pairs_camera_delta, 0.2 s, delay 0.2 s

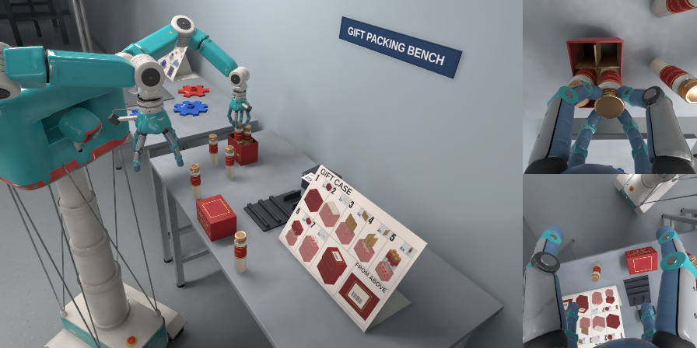R -265 -50 957, -4 83 56, 48 -47 74, 126, tips 0 -73 123, 72 0 123, 0 72 123, -72 0 123. L -99 -221 1648, -4 83 56, -24 53 -81, 29, tips 0 21 123, 21 0 122, 0 -22 123, -21 0 123. Base. Camera 916, 4 -83 -56

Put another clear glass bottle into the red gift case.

R: position x=+0 y=+0 z=+0 thumb thumb_x=+0 thumb_y=+0 thumb_z=+0 | L: position x=-1 y=+18 z=+12 rotation rx=+0.1 ry=+0.1 rz=-0.2 grip=-15 thumb thumb_x=+0 thumb_y=-13 thumb_z=-6 index index_x=-15 index_y=+1 index_z=-7 middle middle_x=-3 middle_y=+17 middle_z=-8 ring ring_x=+18 ring_y=+1 ring_z=-8 | base forward=+0 left=+0 turn_left=+0.0
